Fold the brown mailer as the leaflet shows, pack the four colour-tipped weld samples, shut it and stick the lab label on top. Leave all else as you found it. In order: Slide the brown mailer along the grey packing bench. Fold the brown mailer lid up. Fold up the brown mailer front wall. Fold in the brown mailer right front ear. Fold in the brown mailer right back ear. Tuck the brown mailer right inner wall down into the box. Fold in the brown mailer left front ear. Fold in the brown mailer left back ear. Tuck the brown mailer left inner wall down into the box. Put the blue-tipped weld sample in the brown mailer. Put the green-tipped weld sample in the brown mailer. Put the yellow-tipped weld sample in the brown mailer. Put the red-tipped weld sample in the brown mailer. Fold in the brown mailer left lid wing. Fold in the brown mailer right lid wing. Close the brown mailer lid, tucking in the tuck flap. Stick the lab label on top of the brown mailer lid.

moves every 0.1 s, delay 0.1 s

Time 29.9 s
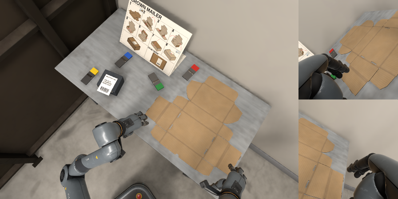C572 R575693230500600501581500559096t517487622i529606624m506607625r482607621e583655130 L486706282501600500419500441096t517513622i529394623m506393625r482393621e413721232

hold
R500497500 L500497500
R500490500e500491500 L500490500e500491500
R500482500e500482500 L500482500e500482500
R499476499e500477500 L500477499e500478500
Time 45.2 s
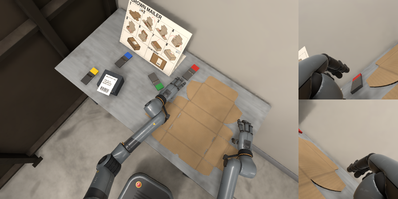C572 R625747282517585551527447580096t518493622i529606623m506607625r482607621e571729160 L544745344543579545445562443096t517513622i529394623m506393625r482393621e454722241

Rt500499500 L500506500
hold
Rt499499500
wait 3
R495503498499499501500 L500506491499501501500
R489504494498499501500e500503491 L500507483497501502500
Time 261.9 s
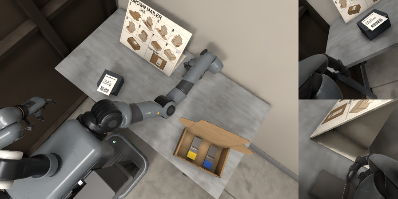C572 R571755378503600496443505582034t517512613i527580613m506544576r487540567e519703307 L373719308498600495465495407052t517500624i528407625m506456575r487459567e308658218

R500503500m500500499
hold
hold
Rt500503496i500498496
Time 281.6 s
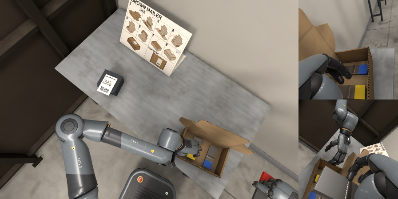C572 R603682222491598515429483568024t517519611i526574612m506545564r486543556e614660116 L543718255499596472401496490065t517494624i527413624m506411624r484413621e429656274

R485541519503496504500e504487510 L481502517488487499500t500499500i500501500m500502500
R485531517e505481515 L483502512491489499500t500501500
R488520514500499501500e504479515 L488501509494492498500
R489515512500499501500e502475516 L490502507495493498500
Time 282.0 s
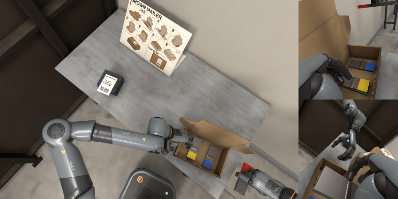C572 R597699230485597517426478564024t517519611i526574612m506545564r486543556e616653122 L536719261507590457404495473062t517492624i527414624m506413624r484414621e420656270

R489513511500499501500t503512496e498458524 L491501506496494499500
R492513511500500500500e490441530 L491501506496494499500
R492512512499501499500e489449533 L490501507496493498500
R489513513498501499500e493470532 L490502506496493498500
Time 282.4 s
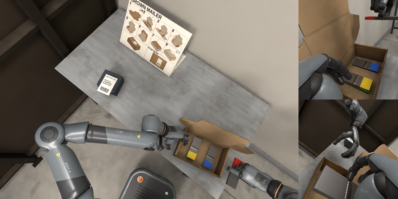C572 R593706235485597517426477563024t517519611i526574612m506545564r486543556e613632134 L532720264513587452407495465062t517493624i527414624m506413624r484414621e415655267

R487513513498500499500e497485528 L491502506497494498500
R489513513498500499500e499493524 L492502506497494498500
R486519516497499497500e499495532 L489501510496491497500
R481528522495498495500e497496546 L485502514494487495500
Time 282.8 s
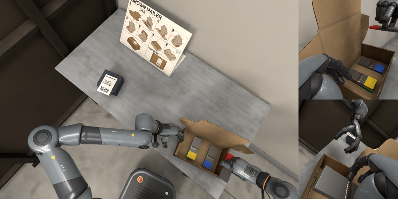C572 R588712241486598513426481564024t518519610i526574612m506545564r486543556e613628147 L529720267521584450411496455062t517493624i527414624m506413624r484414621e411654263

R478536526494497493500e496501554 L484503518493486493500
R480540526493495491500e494508555 L486504521493485492500
R487530519495496493500e494509540 L489503523493485491500
R495513508498498496500e497505517 L492502524494486491500
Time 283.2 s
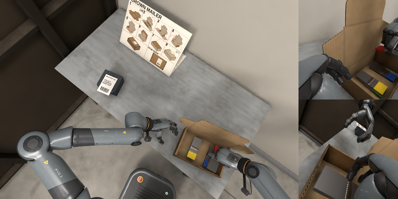C572 R580729251496600502421496561024t518519610i526574612m506545564r486543556e611630169 L523721275541575448422499437062t517493624i527414624m506413624r484414621e404653258

Re500501502 L495500525495486490500
L498499525494487489500
R500498499501500500500 L500499529494488488500
L503500532494488488500
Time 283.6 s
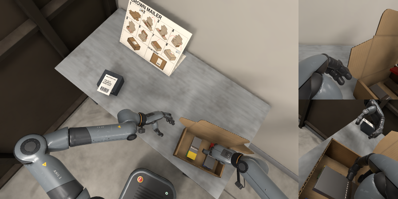C572 R580730252498600501420497560024t518519610i526574612m506545564r486543556e611630169 L523721287562563452437503423062t517493624i527414624m506413624r484414621e403657257

L507498532493489487500
L511496531493490486500
L514494530492491486500
L518491529491493486500
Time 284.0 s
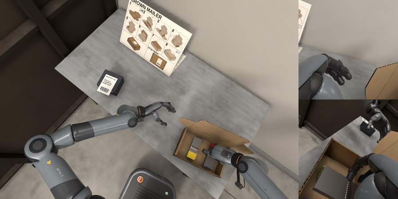C572 R580730252498600502420497560024t518519610i526574612m506545564r486543556e611630169 L527719301579544457450505413062t517493624i527414624m506413624r484414621e405673258

L521488525491496485500
L524486518490499485500
L519488510492501490500
L509493504496501495500
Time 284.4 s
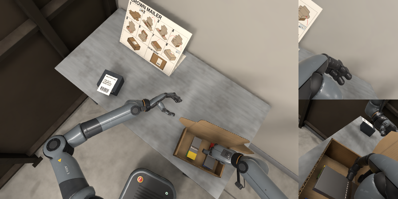C572 R580730252498600502420497560024t518519610i526574612m506545564r486543556e611630169 L537713311588520456455502411062t517493624i527414624m506413624r484414621e413690260

Rt501512497
hold
R499498500
hold
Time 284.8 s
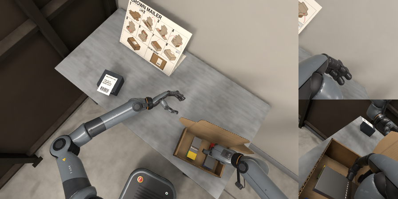C572 R580730252498600502420497560024t517519610i526574612m506545564r486543556e611630169 L538712311588517455454501411062t517493624i527414624m506413624r484414621e414691260

L500500499
R501498499 L500500498
hold
L500500499
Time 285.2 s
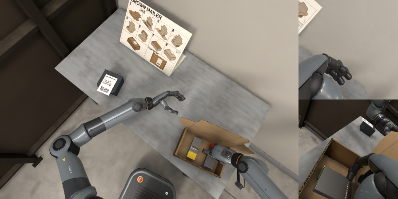C572 R580730252498600502420497560024t517519610i526574612m506545564r486543556e611630169 L539712311588517455454501411062t517493624i527414624m506413624r484414621e414691259

R500499500
L500500500
hold
hold
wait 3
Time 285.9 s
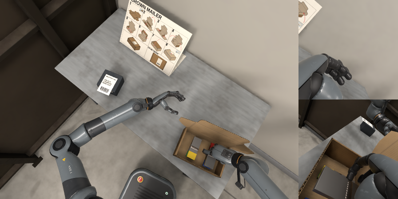C572 R580730252498600502420497560024t517519610i526574612m506545564r486543556e611630169 L539712311588517455454501411062t517493624i527414624m506413624r484414621e414691260

R506483487
R513468473
R517462466
R517465464
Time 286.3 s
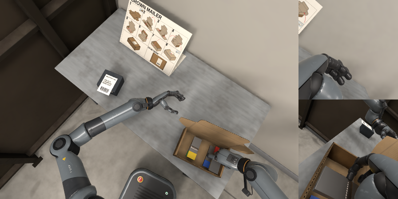C572 R584720243498600502420497560024t516519610i526574612m506545564r486543556e613628154 L539712311588517455454501411062t517493624i527414624m506413624r484414621e414691259

R516467465
R515470468
R509481480
R503493492
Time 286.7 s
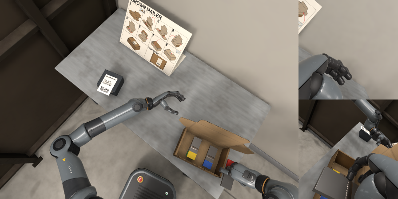C572 R590709230498600503420497560024t516519610i526574612m506545564r486543556e615636133 L539712311588517455454501411062t517493624i527414624m506413624r484414621e414691260

hold
hold
hold
hold
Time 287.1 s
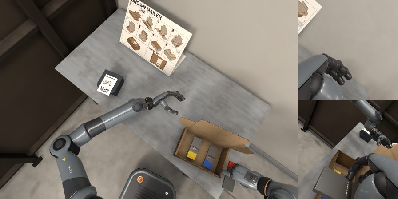C572 R590709230498600502420498560024t516519610i526574612m506545564r486543556e615636133 L539712311588517455454501411062t517493624i527414624m506413624r484414621e414691259

hold
R500498499
hold
hold
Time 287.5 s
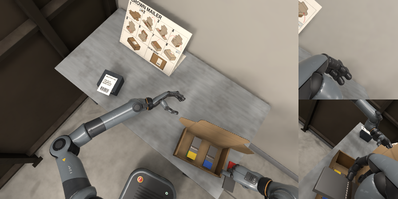C572 R591709230498600502420498560024t516519610i526574612m506545564r486543556e615636133 L539712311588517455454501411062t517493624i527414624m506413624r484414621e414691259

hold
R500499499
R502499499
R505499499500501500500
R509498498500503499500
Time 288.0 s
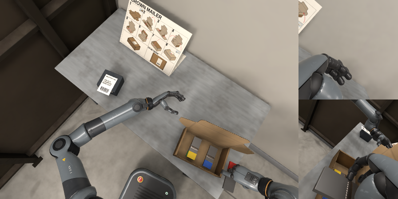C572 R592709230498600502421497561024t516519610i526574612m506545564r486543556e615636132 L539712311588517455454501411062t517493624i527414624m506413624r484414621e414691259

R512498497500504499500
R513499496500505499500
R513500497501505499500e502513489
R513501498501505499500e503517489
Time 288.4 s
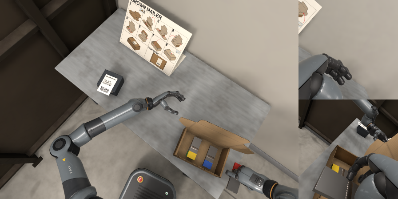C572 R597709228500600502425498566024t516519610i526574612m506545564r486543556e615640128 L539712311588517455454501411062t517493624i527414624m506413624r484414621e414691260

R510502500501505500500e504520491
R507505501500504501500t503512498e505523494
R503506504500503501500e506526497
R498507507501502501500e506528500
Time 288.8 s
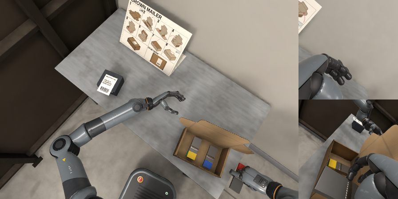C572 R601712228499600503429497571024t517519611i526574612m506545564r486543556e617650125 L539712311588517455454501411062t517493624i527414624m506413624r484414621e414691260

R492507510501501501500e507528506
R486507513500499502500e508527511
R482506515500497502500e508526515
R479506516500496501500e508523518
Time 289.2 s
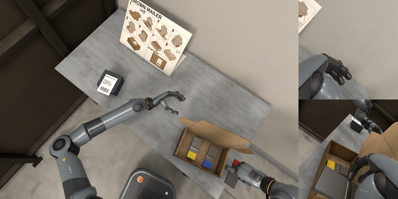C572 R596716234496600503429495570024t517519611i526574612m506545564r486543556e620662129 L539712311588517455454501411062t517493624i527414624m506413624r484414621e414691260

R477505516500496500500e506520521
R475504515500495500500e506516520
R476502514501495499500e505510520
R478501512500495499500e504509520
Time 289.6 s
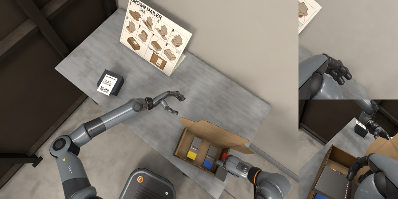C572 R586718241496600502424496565024t517519611i526574612m506545564r486543556e623670139 L539713311588517455454501411062t517493624i527414624m506413624r484414621e414691260

R480499510500496499500e503506517
R485500507500497499500e502504513
R489499504500497499500e501504510
R494498502e501501504
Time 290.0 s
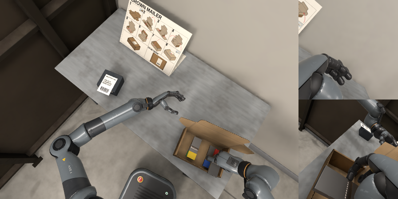C572 R579719244498600501420498560024t517519611i526574612m506545564r486543556e624672145 L539712311588517455454501411062t517493624i527414624m506413624r484414621e414691259

hold
R500499500501500500500
hold
hold
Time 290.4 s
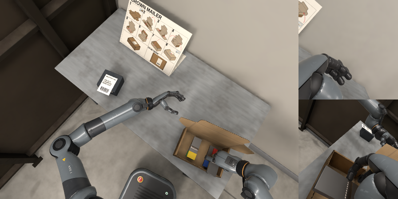C572 R579719244498600502420497560024t517519611i526574612m506545564r486543556e624672146 L539712311588517455454501411062t517493624i527414624m506413624r484414621e414691259

R500510510
R501523519
R501529521
R501530516
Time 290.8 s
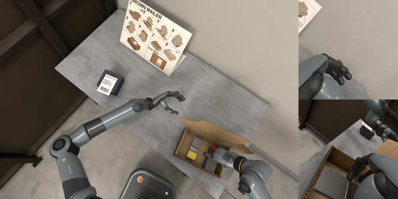C572 R579727251498600501420497560024t517519611i526574612m506545564r486543556e623679152 L539712311588517455454501411062t517493624i527414624m506413624r484414621e414691259

R500532509
R500534503
R500534500
R499531499
